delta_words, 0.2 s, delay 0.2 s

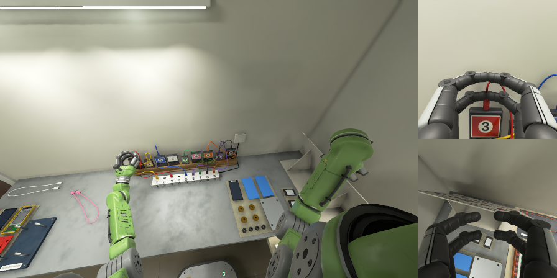R 536 473 328, 59 77 26, 40 -1 -91, 20, tips 18 -18 131, 18 18 131, -18 18 131, -18 -18 131. L -446 603 514, -11 -18 98, 99 -2 11, 0, tips 19 4 131, 18 -4 132, -18 -8 131, -18 6 131. Base. Camera 804, 0 69 72, 100 0 0

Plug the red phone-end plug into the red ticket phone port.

R near 1 tipaway 0 open 1t500500500i500500500m500500500r500500500 L up 2 near 1 tipaway 0t500476477i500536462m500533467r500467466 B500500500
